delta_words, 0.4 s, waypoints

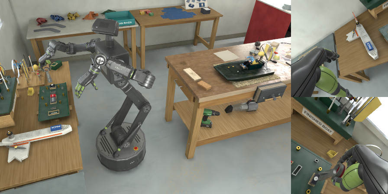R -794 1005 1614, -1 100 0, -96 -1 -30, 19, tips 15 23 124, 16 70 125, 6 45 62, -10 43 56, -22 41 51. L -343 844 1113, 0 100 0, 87 0 50, 96, tips 15 12 123, 21 -106 124, 4 -106 125, -13 -107 122, -28 -104 102. Base. Camera 1231, 1 62 78, 100 -1 0

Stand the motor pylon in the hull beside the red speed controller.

R right 35 down 18 near 77 tipaway 0 close 15t503528491i504472490m500500500r500500500l500500500 L right 1 near 1 tipaway 0 B500500500
